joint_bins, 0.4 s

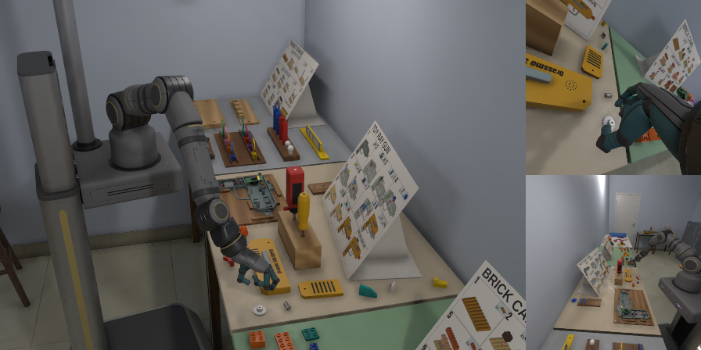R joints 70 59 -11 82 81 26 -100, 242 -516 45, 0 1 -100, 72 -70 -1, 26, tips 13 13 90, 13 65 92, 5 37 62. Torso joints 583. Base. Camera -127 -1506 901, 32 83 -46, 93 -37 -1

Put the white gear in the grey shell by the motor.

124 145 115 102 117 126 168 80 128 128 128 128 128 128 128 128 128 128 128 128 128
